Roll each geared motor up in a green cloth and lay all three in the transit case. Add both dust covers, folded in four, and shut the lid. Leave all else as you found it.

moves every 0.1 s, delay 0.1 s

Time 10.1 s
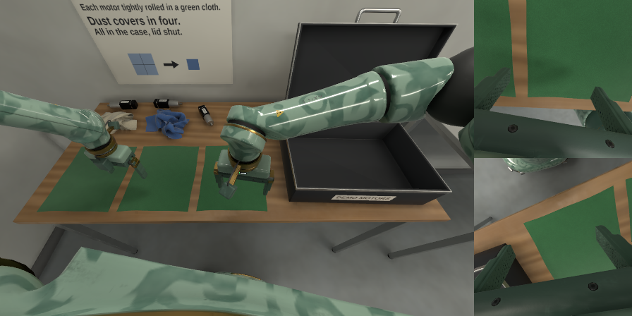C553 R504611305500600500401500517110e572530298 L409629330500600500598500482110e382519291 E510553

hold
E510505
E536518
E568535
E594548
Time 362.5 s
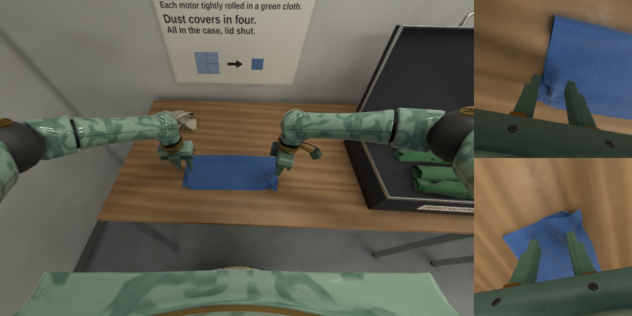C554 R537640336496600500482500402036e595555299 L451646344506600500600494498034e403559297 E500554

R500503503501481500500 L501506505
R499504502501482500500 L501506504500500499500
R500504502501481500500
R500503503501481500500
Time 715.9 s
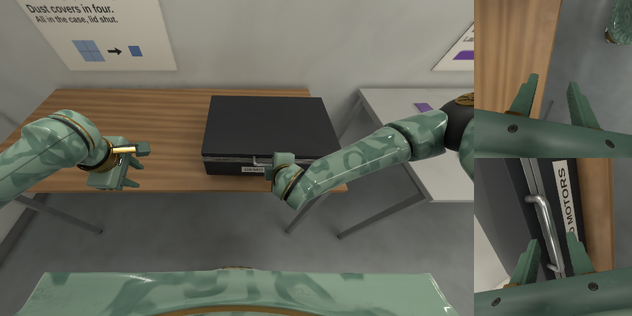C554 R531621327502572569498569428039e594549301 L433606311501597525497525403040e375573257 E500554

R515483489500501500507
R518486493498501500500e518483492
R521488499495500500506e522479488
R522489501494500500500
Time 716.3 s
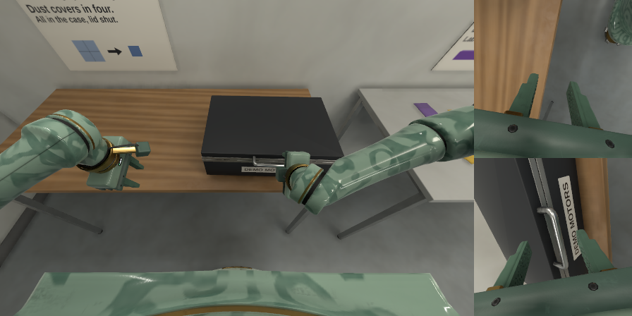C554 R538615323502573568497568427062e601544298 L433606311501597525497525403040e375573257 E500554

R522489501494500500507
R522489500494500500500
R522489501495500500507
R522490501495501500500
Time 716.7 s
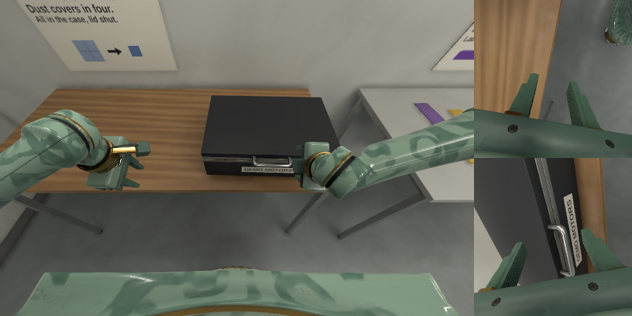C554 R547610323502579561497562421075e612536290 L433606311501597525497525403040e375573257 E500554

R523490501494501500506
R522489500494500500500
R521489500495500500500
R513494500497500500500
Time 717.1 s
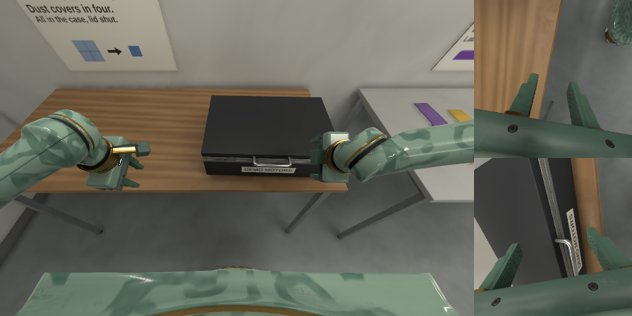C554 R557605324502584555497555416088e621531280 L433606311501597525497525403040e375573257 E500554

hold
hold
hold
R500499500
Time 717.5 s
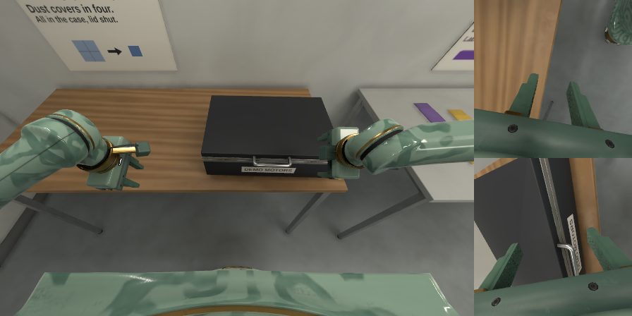C554 R560604324502585552497552415088e624530277 L433606311501597525497525403040e375573257 E500554

hold
hold
hold
hold
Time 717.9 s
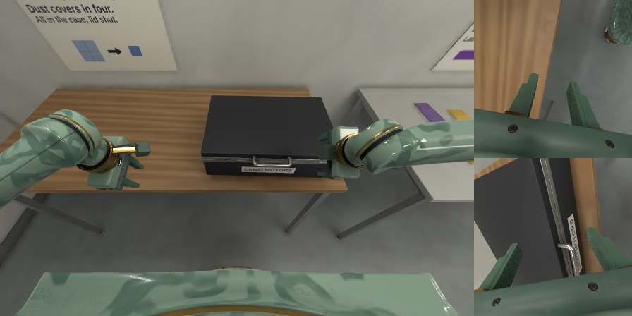C554 R560604324502585552497553415088e624530277 L433606311501597525497525403040e375573257 E500554

hold
hold
hold
hold
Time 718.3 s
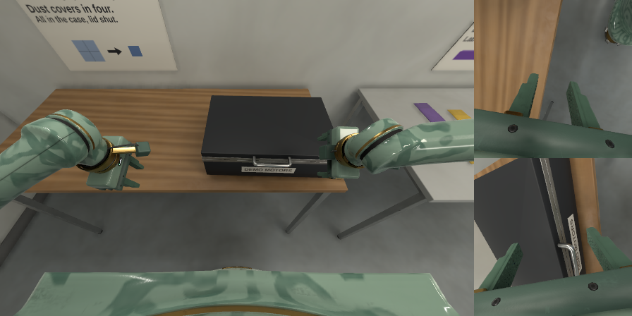C554 R560604324502585553497553415088e624530277 L433606311501597525497525403040e375573257 E500554

done
